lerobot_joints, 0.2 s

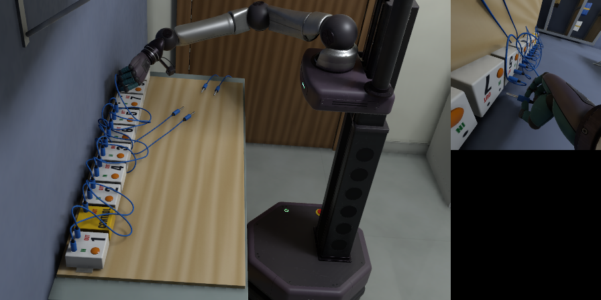R joints 47 103 87 71 -42 30 -139, 760 42 125, 87 18 -45, -21 98 0, 2, tips 18 34 106, 18 57 108, 6 45 63, -11 43 56, -22 42 51. Torso joints 796. Base. Camera 455 1613 1111, -4 -79 -61, -100 -1 7
{"j1.pos": 47.4, "j2.pos": 102.6, "j3.pos": 86.9, "j4.pos": 71.2, "j5.pos": -41.8, "j6.pos": 29.9, "j7.pos": -138.9, "grip.pos": 2, "thumb_x.pos": 17.5, "thumb_y.pos": 33.9, "thumb_z.pos": 106.4, "index_x.pos": 18.4, "index_y.pos": 57.2, "index_z.pos": 108.1, "middle_x.pos": 6.2, "middle_y.pos": 44.9, "middle_z.pos": 63.1, "ring_x.pos": -10.5, "ring_y.pos": 43.1, "ring_z.pos": 55.9, "little_x.pos": -22.1, "little_y.pos": 41.9, "little_z.pos": 51.1, "t1.pos": 795.5, "forward.pos": 0.0, "left.pos": 0.0, "turn_left.pos": 0.0}

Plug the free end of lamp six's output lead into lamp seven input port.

{"j1.pos": 46.9, "j2.pos": 104.5, "j3.pos": 87.6, "j4.pos": 70.0, "j5.pos": -42.0, "j6.pos": 29.9, "j7.pos": -141.3, "grip.pos": 0, "thumb_x.pos": 17.5, "thumb_y.pos": 38.9, "thumb_z.pos": 104.4, "index_x.pos": 19.4, "index_y.pos": 51.2, "index_z.pos": 105.1, "middle_x.pos": 6.2, "middle_y.pos": 45.0, "middle_z.pos": 63.1, "ring_x.pos": -10.7, "ring_y.pos": 43.2, "ring_z.pos": 55.6, "little_x.pos": -21.7, "little_y.pos": 41.9, "little_z.pos": 51.1, "t1.pos": 795.6, "forward.pos": 0.0, "left.pos": 0.1, "turn_left.pos": 0.0}
